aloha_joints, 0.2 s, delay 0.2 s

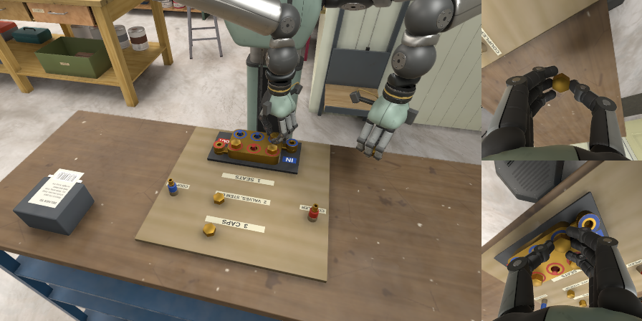R joints 106 -3 -107 110 -68 9 141, 364 76 76, 0 0 -100, 48 88 0, 23, tips 0 -20 145, 23 16 145, 0 21 147, -23 12 145. L joints 123 68 -123 128 -79 7 118, 418 335 120, 5 -3 -100, -87 49 -6, 23, tips 0 20 145, 23 -15 145, 0 -21 147, -23 -16 145. Torso joints 743. Base. Camera 1013 140 618, -68 -18 -71, -24 97 -2
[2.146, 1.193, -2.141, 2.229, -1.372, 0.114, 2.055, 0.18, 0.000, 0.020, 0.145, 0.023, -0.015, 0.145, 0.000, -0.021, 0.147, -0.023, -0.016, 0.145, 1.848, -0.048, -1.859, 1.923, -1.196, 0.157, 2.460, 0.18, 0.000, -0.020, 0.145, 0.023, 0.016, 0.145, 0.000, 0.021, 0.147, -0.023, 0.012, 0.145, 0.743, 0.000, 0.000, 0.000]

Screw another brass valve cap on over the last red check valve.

[2.147, 1.193, -2.141, 2.229, -1.373, 0.114, 2.055, 0.06, 0.000, 0.014, 0.142, 0.023, -0.014, 0.145, 0.000, -0.011, 0.144, -0.023, -0.016, 0.145, 1.847, -0.048, -1.858, 1.916, -1.195, 0.160, 2.467, 0.23, 0.000, -0.024, 0.144, 0.023, 0.020, 0.145, 0.000, 0.025, 0.147, -0.023, 0.017, 0.145, 0.743, 0.000, 0.000, 0.000]
